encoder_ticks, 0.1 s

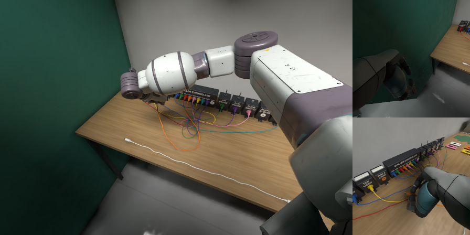R joints 108 35 -105 99 -122 101 5, 767 -209 136, 48 -1 -87, -29 -95 -14, 0, tips 25 44 132, 28 71 135, 9 56 79. L joints 113 87 -66 124 88 -87 51, 538 419 440, -14 -17 -98, -97 -20 17, 6, tips 24 -40 133, 26 -77 135, 9 -54 93. Torso joints 491. Base. Head -27 47. Camera 180 -36 656, 61 -31 -73, -45 -89 0
3282,2447,849,3176,661,3201,2101,0,25,44,132,28,71,135,9,56,79,3330,3040,1292,3458,3045,1055,2633,6,24,-40,133,26,-77,135,9,-54,93,491,0,0,2048,1741,2583

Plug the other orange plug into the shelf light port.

3255,2419,864,3061,671,3194,2141,0,26,54,128,29,61,130,9,55,79,3330,3040,1292,3457,3046,1055,2633,6,24,-40,133,26,-77,135,9,-54,93,490,0,0,2048,1742,2583
